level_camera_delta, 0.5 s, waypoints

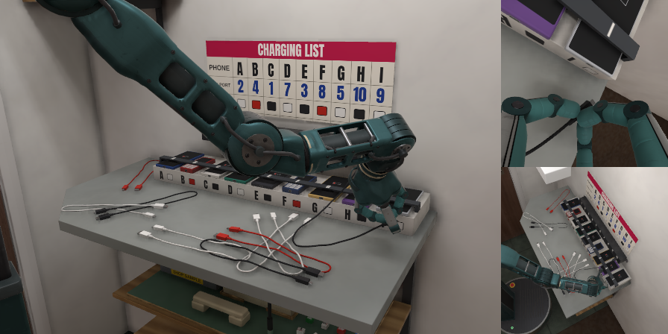R 286 439 884, 43 87 25, 79 -23 -56, 4, tips 0 -15 137, 0 0 131, -13 8 136. Base. Camera 491, -1 33 95, 100 3 0

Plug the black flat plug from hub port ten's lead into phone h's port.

R421489554502451499496t500511492i495497496m513493489 B500500500
